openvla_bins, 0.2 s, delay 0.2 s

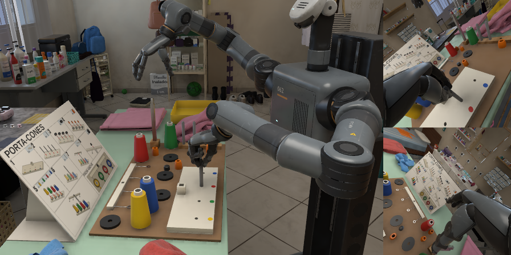R -130 -185 1222, 3 93 37, -95 14 -29, 96, tips 17 -13 122, 29 106 123, 6 107 125, -18 107 121. L 35 108 1089, -5 89 45, 87 26 -43, 0, tips 16 -41 123, 25 -59 124, 6 -56 124, -14 -43 57. Camera 623, -3 -93 -37

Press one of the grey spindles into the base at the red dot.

128 128 128 128 128 128 255 128 128 128 128 128 128 128 128 128 128 128 128 128 128 128 128 128 128 0 128 128 128 128 128 128 128 128 128 128 128 128
